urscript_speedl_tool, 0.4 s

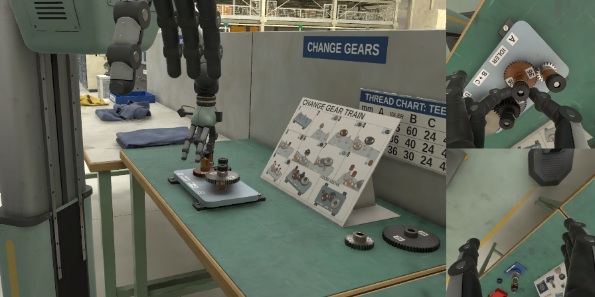R -53 28 404, 0 100 0, 31 0 95, 126, tips 0 -75 145, 23 74 147, 0 74 147, -23 74 147. L -49 343 1294, -1 100 0, 47 0 88, 22, tips 0 21 144, 23 -85 141, 0 -19 146, -23 -84 142. Base. Camera 450, 0 25 97, 100 -2 0

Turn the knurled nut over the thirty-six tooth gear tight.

speedl(in_tool([0.000, 0.000, 0.000, 0.00, 0.00, 0.00]), a=5) # right
rq_move(0) # right
set_thumb([0.000, 0.000, 0.000]) # right
set_index([0.000, 0.000, 0.000]) # right
set_middle([0.000, 0.000, 0.000]) # right
set_ring([0.000, 0.000, 0.000]) # right
speedl(in_tool([0.001, 0.002, 0.000, 0.00, 0.00, 1.87]), a=5) # left
rq_move(241) # left
set_thumb([0.000, 0.000, 0.000]) # left
set_index([0.000, 0.008, 0.004]) # left
set_middle([0.000, -0.003, 0.003]) # left
set_ring([0.000, 0.003, 0.002]) # left
set_base([0.000, 0.000, 0.000])
